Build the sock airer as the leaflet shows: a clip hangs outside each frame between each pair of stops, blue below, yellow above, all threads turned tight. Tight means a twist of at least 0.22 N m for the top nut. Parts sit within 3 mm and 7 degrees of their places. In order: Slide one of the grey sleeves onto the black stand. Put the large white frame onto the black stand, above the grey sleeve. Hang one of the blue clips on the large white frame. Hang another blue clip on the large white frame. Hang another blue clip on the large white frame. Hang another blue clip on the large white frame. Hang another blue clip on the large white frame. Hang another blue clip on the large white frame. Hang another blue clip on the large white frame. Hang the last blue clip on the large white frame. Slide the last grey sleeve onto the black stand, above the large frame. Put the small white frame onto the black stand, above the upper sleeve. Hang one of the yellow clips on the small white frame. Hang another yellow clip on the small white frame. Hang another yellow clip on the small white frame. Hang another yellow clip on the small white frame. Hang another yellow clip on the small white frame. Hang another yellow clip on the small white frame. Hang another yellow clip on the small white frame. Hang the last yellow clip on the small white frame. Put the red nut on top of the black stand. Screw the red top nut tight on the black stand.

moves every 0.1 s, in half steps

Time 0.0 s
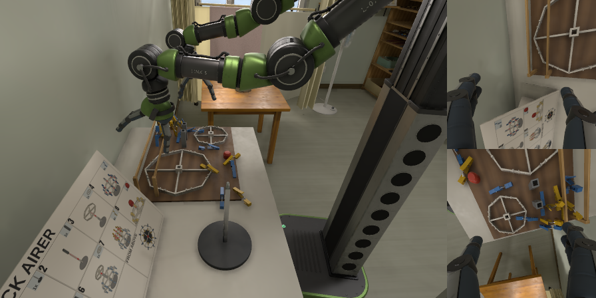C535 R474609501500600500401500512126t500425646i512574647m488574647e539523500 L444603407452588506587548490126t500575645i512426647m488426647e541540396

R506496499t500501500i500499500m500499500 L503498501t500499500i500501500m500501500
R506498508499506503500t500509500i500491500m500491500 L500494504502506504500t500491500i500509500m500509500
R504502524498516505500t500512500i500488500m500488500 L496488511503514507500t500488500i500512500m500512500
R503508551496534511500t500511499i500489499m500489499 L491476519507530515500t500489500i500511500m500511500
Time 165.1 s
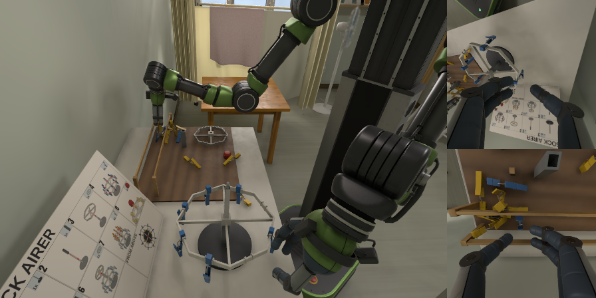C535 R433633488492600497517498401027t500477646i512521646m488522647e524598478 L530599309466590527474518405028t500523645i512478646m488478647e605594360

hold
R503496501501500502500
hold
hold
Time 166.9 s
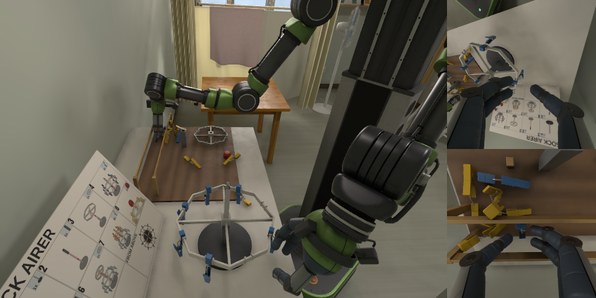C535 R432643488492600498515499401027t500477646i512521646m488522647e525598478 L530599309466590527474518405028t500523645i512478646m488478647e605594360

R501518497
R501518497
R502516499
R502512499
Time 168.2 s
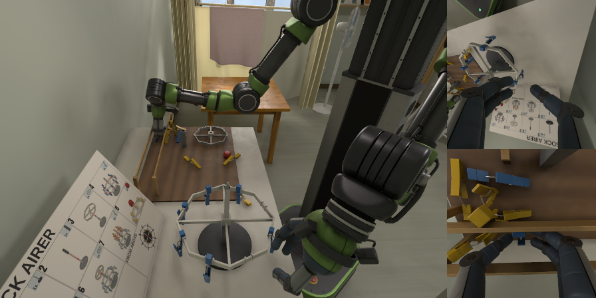C535 R432648487491600497515499401027t500477646i512521646m488522647e526599478 L530599309466590527474518405028t500523645i512478646m488478647e605594360

hold
hold
Rt500505500i500496500m500495500
hold
Rt500505500i500496500m500495500
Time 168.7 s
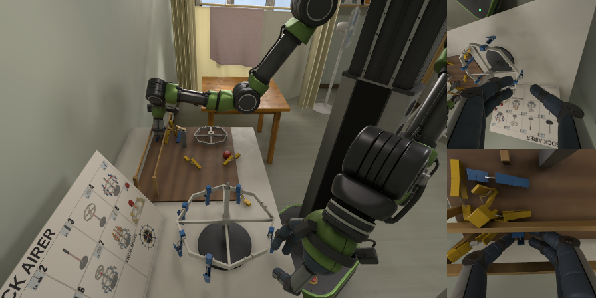C535 R432648487491600497515499401020t500481646i512518646m488518647e526599478 L530599309466590527474518405028t500523645i512478646m488478647e605594360

Rt500505500i500496500m500495500
Rt500505500i500496500m500495500
Rt500505500i500496500m500495500
Rt500505500i500496500m500495500
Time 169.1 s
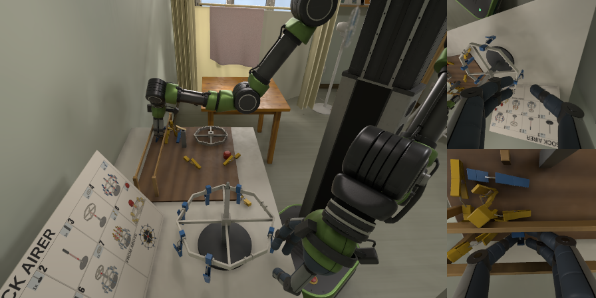C535 R432648487491600497515499401011t500486646i512515646m488513647e526599478 L530599309466590527474518405028t500523645i512478646m488478647e605594360

Rt500505500i500496500m500495500
Rt500505500i500496500m500495500
Rt500501499i500499500m500499499
Rt500504498i500498499m500496498
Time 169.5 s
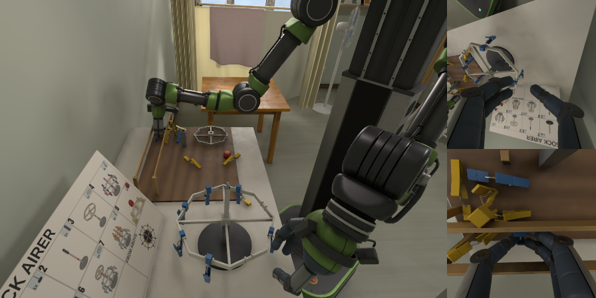C535 R432648487491600497515499401005t500489646i512513647m488511647e526599478 L530599309466590527474518405028t500523645i512478646m488478647e605594360

Rt500507496i500495498m500494497
Rt500509496i500494497m500493497
R500494500501496497500
R498490501501494497500
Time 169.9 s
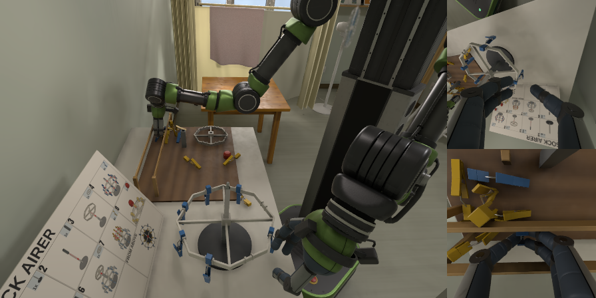C535 R431648487491600497516499401004t500490645i512512646m488510646e526599478 L530599309466590527474518405028t500523645i512478646m488478647e605594360

R498484501502490495500i500494498
R500480500503488492500
R502476499505490491500
R506474499506496493500
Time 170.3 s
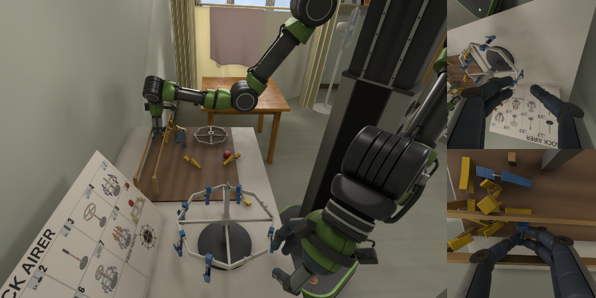C535 R431645487496600499522500402003t500490645i512512646m488510646e524597477 L529599309466590527474518405028t500523645i512478646m488478647e605594360

R509468500
R513462501501504502500
R513454501499506503500
R514452502497506503500i500491496
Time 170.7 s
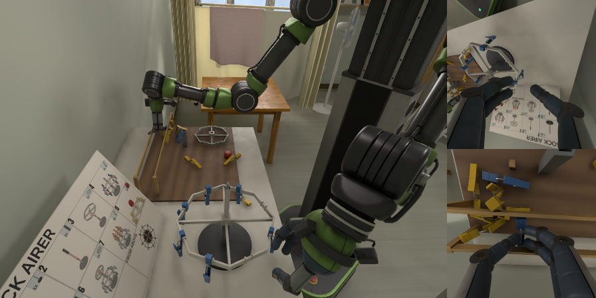C535 R432639487495600500519501402001t500492644i512511646m488509646e524598477 L530599309466590527474518405028t500523645i512478646m488478647e605594360

R512446501497506503500
R512448501497506503500t500504499i500497499m500496499
R509446500498506505500
R507454501t500499503i500500503m500499502
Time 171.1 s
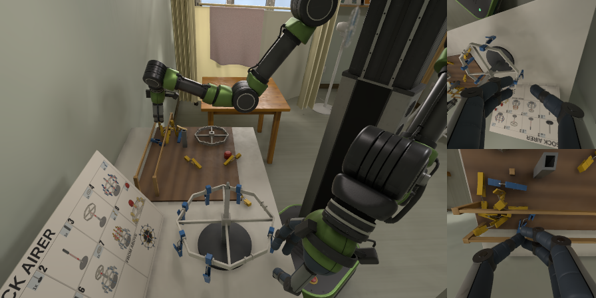C535 R434631487493600499516500401000t500496643i512507644m488505645e524598477 L530599309466590527474518405028t500523645i512478646m488478647e605594360

hold
R504488500500502500500i500498502
Rt500501499i500499499m500498499
Rt500504498i500497498m500496498
Rt500506497i500495498m500494498
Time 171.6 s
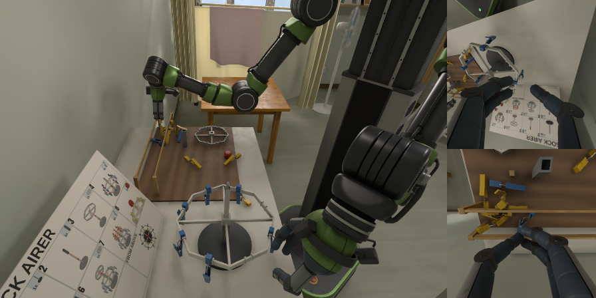C535 R434628487492600499515500401000t500496645i512506646m488505646e524597477 L530599309466590527474518405028t500523645i512478646m488478647e605594360

R500498500i500496499
R490494502499506498500t500499499i500501499m500500499
R473492503500514496500t500488501i500511500m500511500
R447504504500528489500t500480501i500518501m500518500
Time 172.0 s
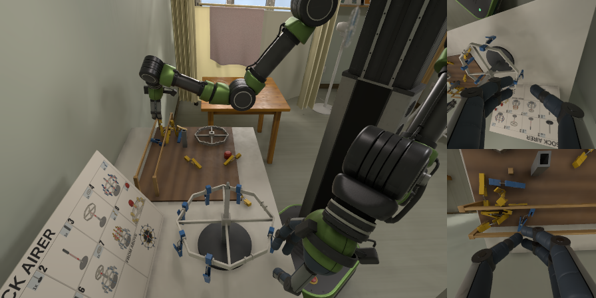C535 R431627488494600499510499401002t500490645i512510646m488509646e521596477 L530598309466590527474518405028t500523645i512478646m488478647e605594360

R429520503501536487500t500482501i500517501m500518501
R434532504501534487500t500489500
R452534502500526491500
R477524502
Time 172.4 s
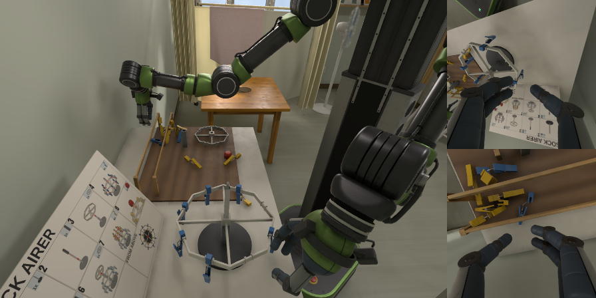C535 R420633488502600499491499400031t500475645i512524647m488524647e505582477 L529599309466590527474518405028t500523645i512478646m488478647e605594360

R494510501502506499500
hold
hold
hold
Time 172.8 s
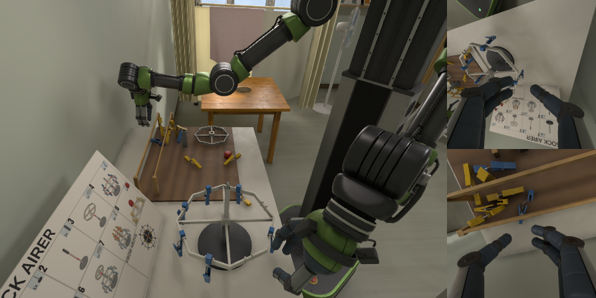C535 R420634488502600500490500401032t500475645i512524647m488524647e503580477 L530599309466590527474518405028t500523645i512478646m488478647e605594360

R502502499
R503506501498500501500
R503512501
R504518500
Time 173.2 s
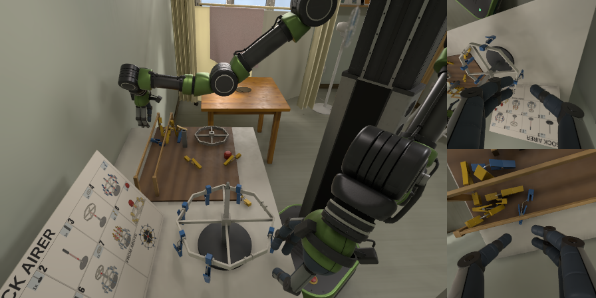C535 R419636488502600499490500401032t500475645i512524647m488524647e504580477 L529599309466590527474518405028t500523645i512478646m488478647e605594360

R504522500498500501500
R504524500
R503524501498500501500
R503524501498500501500
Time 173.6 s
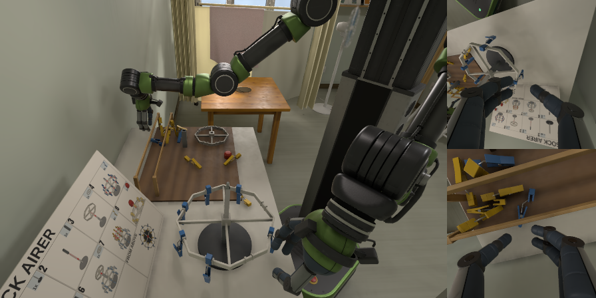C535 R420640488501600498490499401032t500475645i512524647m488524647e504581477 L530599309466590527474518405028t500523645i512478646m488478647e605594360

R503524501496500502500
R504524500
R504524500
R504524500497500499500
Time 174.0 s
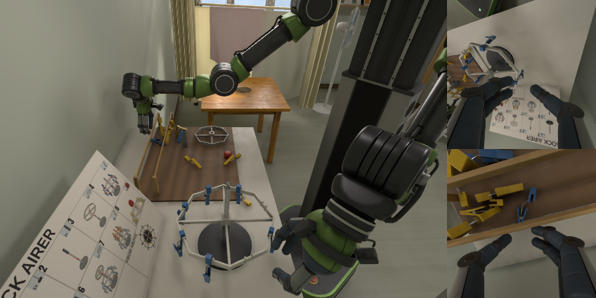C535 R420645488501600497490497401032t500475645i512524647m488524647e504581477 L530599309466590527474518405028t500523645i512478646m488478647e605594360

R503524501
R503524501
R503522501498500501500
R504522500
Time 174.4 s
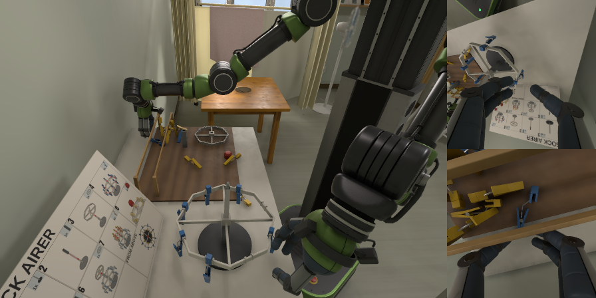C535 R420650488502600496490496401032t500475645i512524647m488524647e503579478 L529599309466590527474518405028t500523645i512478646m488478647e605594360

R504518500498500501500
R504516500
R504514500498500501500
R504516498
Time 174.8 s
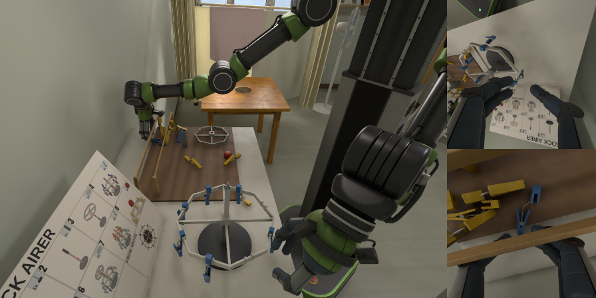C535 R420653488502600495490495401032t500475645i512524647m488524647e502579478 L530599309466590527474518405028t500523645i512478646m488478647e605594360

R502514499
R502514499498500501500
R503510501
R504508500
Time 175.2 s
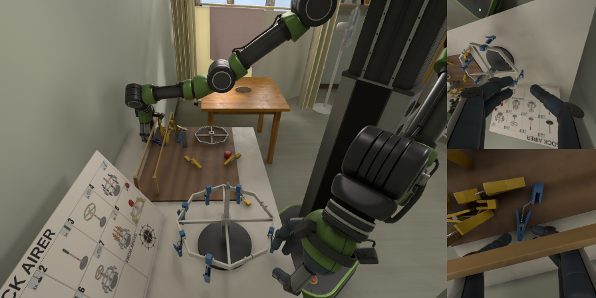C535 R420656488501600494490494401032t500475645i512524647m488524647e501578478 L530599309466590527474518405028t500523645i512478646m488478647e605594360

hold
hold
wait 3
Rt500504500i500495500m500494499
hold
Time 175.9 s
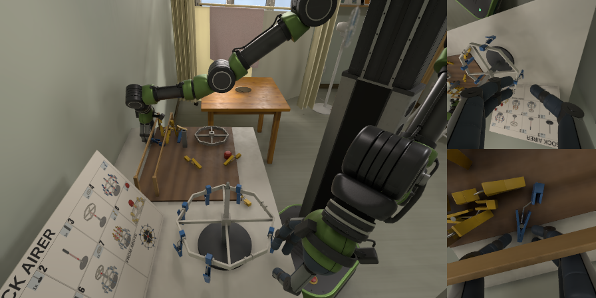C535 R420657488501600494490494401030t500476645i512523647m488523647e501578478 L530599309466590527474518405028t500523645i512478646m488478647e605594360

Rt500504500i500495500m500494500
Rt500504500i500495500m500495500
Rt500504500i500495500m500496500
Rt500504500i500495500m500495500
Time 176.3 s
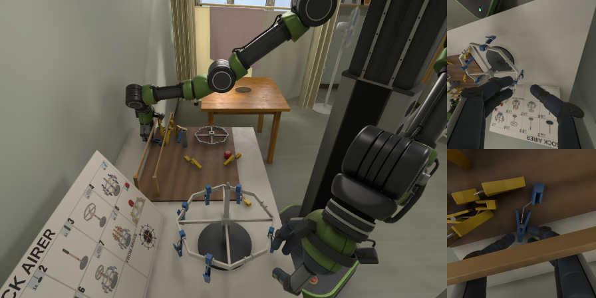C535 R420657488501600494490494401018t500481645i512517647m488516646e501578478 L530599309466590527474518405028t500523645i512478646m488478647e605594360

Rt500504500i500495500m500495500
Rt500504500i500495500m500495500
Rt500504500i500495500m500495500
Rt500505500i500495500m500495500
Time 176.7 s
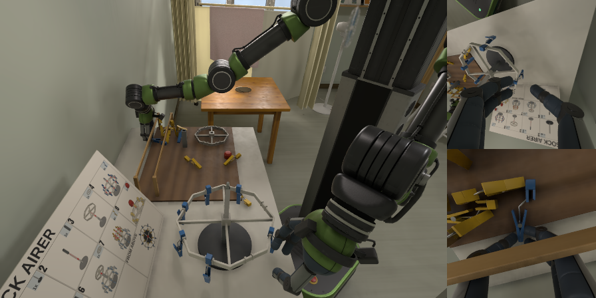C535 R420657488501600494490494401009t500485645i512512647m488511647e501578478 L530599309466590527474518405028t500523645i512478646m488478647e605594360

Rt500499500i500499500m500495500
Rt500499500m500497500
Rt500504498i500496498m500498498
Rt500509497i500494497m500497498
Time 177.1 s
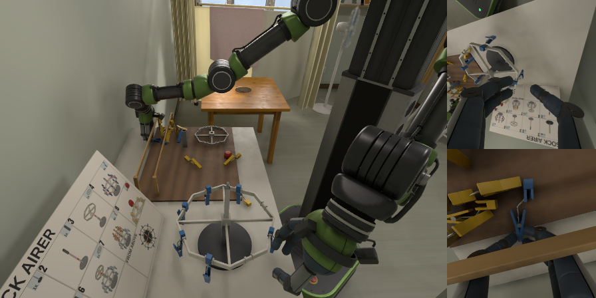C535 R420657488501600494490494401007t500485646i512511647m488508647e501578478 L530599309466590527474518405028t500523645i512478646m488478647e605594360

Rt500511496i500492497m500496498
Rt500509497m500494498
L501494508503496503500
R502492499500498504500i500491497 L496486526508490507500
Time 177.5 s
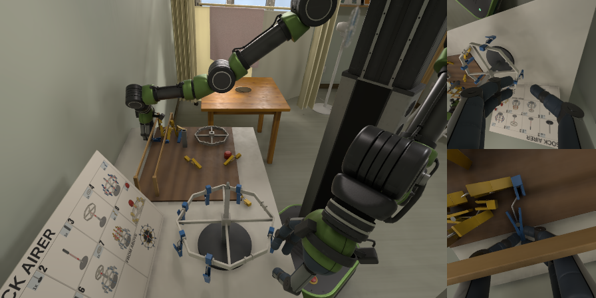C535 R420657488501600494490494401001t500490644i512511647m488506646e501578478 L529598309465590527474518405028t500523645i512478646m488478647e605594360

R502490499499498507500 L489478553517480514500
R500486500500500511500 L480470583527468521500
R498482501499500513500 L474468608536458526500
R496480500499500518500 L471470621540452530500
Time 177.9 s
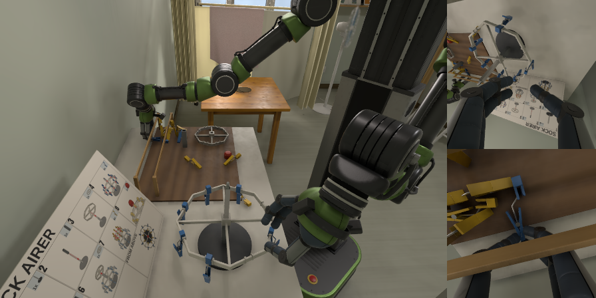C535 R419655488497600494490493401001t500490644i512510647m488506646e505582478 L526595319454583531485527405028t500523645i512478646m488478647e607597365

R493480499499500522500 L469478626542450529500
R490478498499500527500 L468486628544450529500
R487476499498500534500 L466494629545450528500
R487472499498500538500 L466504629547450527500
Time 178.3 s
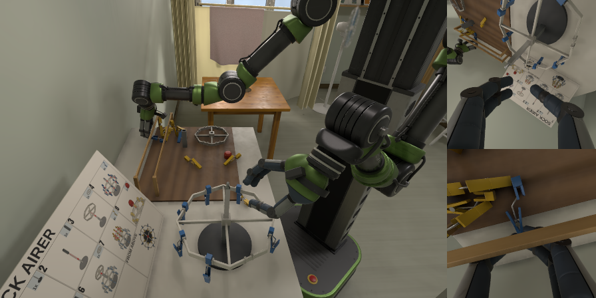C535 R417652488484598493491492401001t500490644i512510647m488506646e512589479 L520591341431565531506549413028t500523645i512478646m488478647e612604376

R485468500497500543500 L467512631546448525500
R484464498498500545500 L467522631547448523500
R481464497497500547500 L465532632547448523500
R481462497497500547500i500490496m500499500 L465540632547450523500
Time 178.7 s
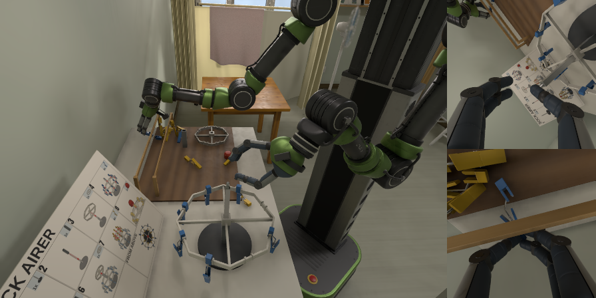C535 R413646488456590491494488401000t500491644i512510647m488503645e523597479 L512594367413544520523575438028t500523645i512478646m488478647e622609389

R484460498497500543500 L465548632548450520500
R487456499499500538500 L467556631548450518500
R491454500499500531500 L467564627547452516500
R493452499498500525500 L467570622544454515500
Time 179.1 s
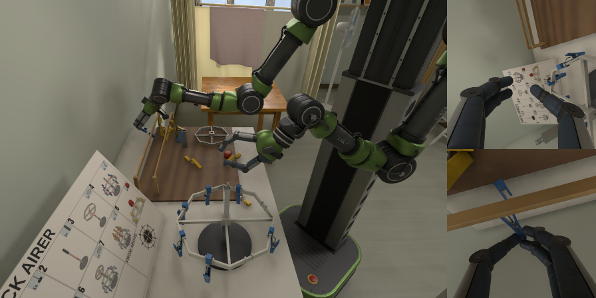C535 R409638488437577491498486401000t500491644i512509647m488503645e530601479 L505603389405530503528591469028t500523645i512478646m488478647e630611396

R497450497498500516500 L472566604539462513500
R499450498500500511500 L480554582530470508500
R501450497 L489536549520482506500
R505450496 L495518524
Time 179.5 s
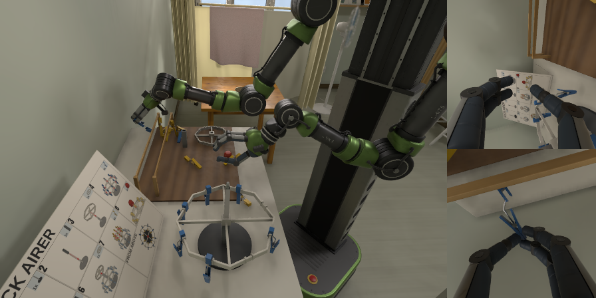C535 R408630488431572490499485401000t500491644i512509647m488503645e532602479 L501613405404525489526596493028t500523645i512478646m488478647e630611399

R506448495
R510446493499500498500 L503500501502500499500
R517446488498498495500i500490496m500501500
R523446483497498493500
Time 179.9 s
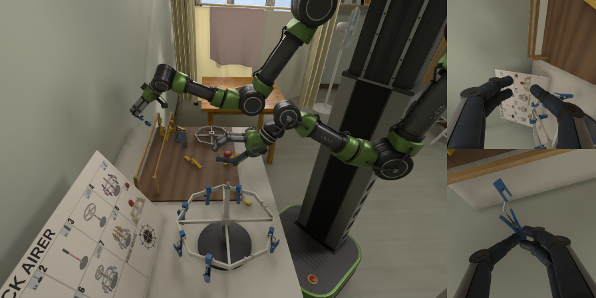C535 R410621486431572490499485401000t500491644i512509647m488503645e531602479 L500614406404525488526596495028t500523645i512478646m488478647e630611400

R538456468488494492500
R559472445474488492500
R579490423458482490500
R593502405448476491500
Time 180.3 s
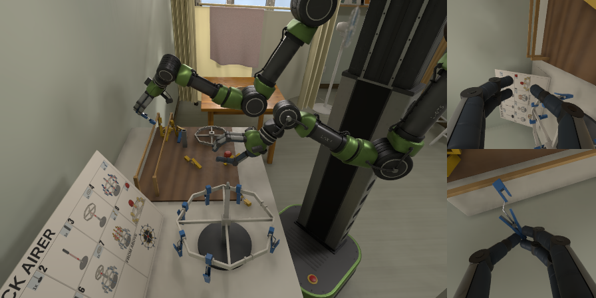C535 R416616480435574480502476403000t500491644i512509647m488504645e534603479 L500614406404525488526596495028t500523645i512478646m488478647e630611400

R600510396440476489500
R604514390438476488500
R604514390435478487500
R604514390434480486500
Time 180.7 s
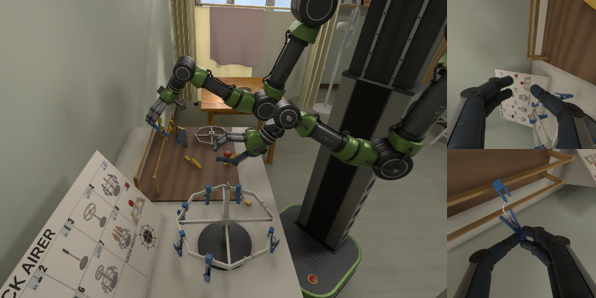C535 R435618458446563444513440421000t500491644i512508647m488504645e547608480 L500614406404525488526596495028t500523645i512478646m488478647e630611400

R604516390434482484500
R606516389433482482500
R605518387434484479500
R605518387433486478500
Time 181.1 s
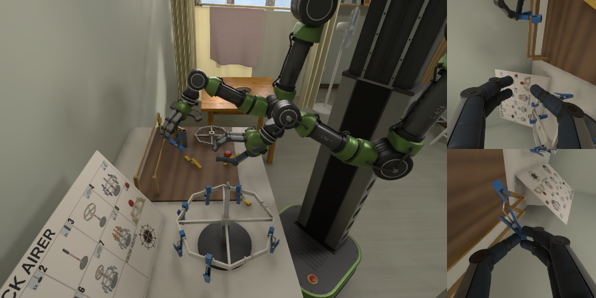C535 R453621439458541419512414451000t500491644i512508647m488504645e560611480 L500614406404525488526596495028t500523645i512478646m488478647e630611400

R603518388435488477500
R603518388434490475500
R594516401442492478500
R575512423454494481500
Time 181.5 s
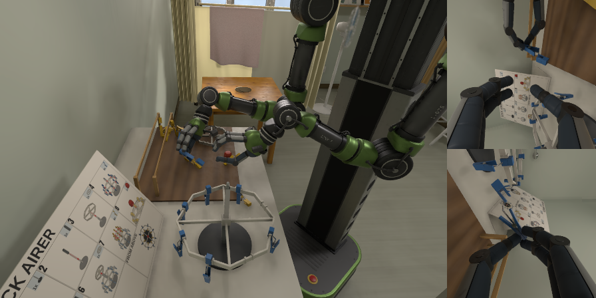C535 R469623421466516407502402482000t500491644i512508646m488504645e574612481 L500614406404525488526596495028t500523645i512478646m488478647e630611400

R550508449470496487500i500491496m500497499
R526504475483498492500
R511502491
R504500498
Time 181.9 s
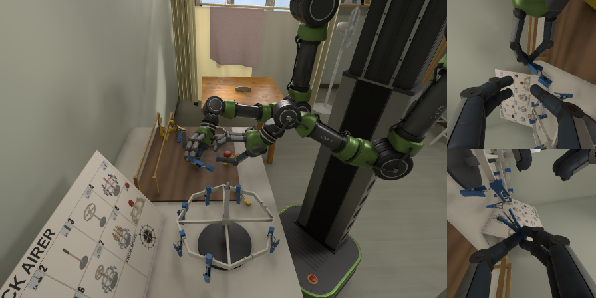C535 R477624413469502405495400500000t500491644i512508646m488502645e578612482 L500614406404525488526596495028t500523645i512478646m488478647e630611400

hold
hold
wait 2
L504498498
hold
